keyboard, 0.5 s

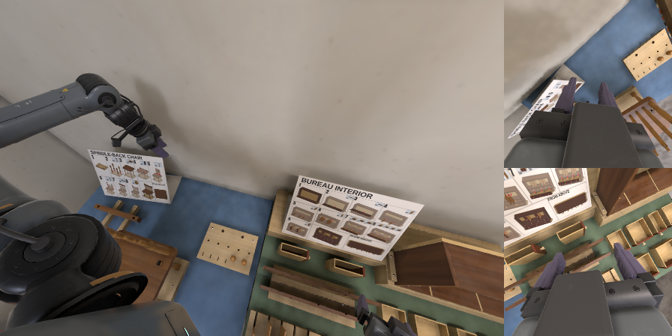R 352 611 -75, 45 80 39, 81 -18 -56, 94. L -363 561 453, 17 98 9, 40 2 -92, 44. Base. Head 46 57. Camera 997, 0 84 54, 100 0 0

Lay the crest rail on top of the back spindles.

L> a82 f113 s10 k9 e13 j19
